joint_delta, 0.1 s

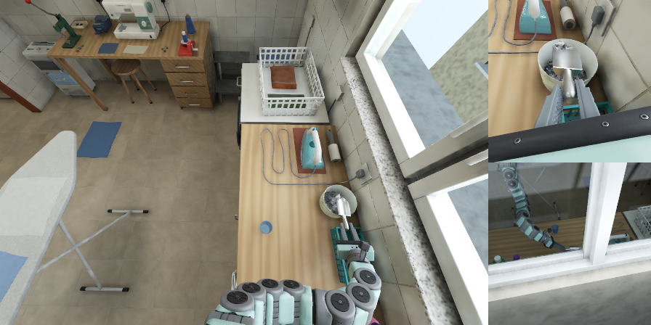R joints 64 3 -9 24 33 -30 82, 604 -263 155, 78 19 -59, 46 -82 34, 22. Torso joints 525. Base. Camera 274 34 974, 39 24 -89, 53 -85 0

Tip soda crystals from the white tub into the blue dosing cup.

R533502510501538472456479 B500500500
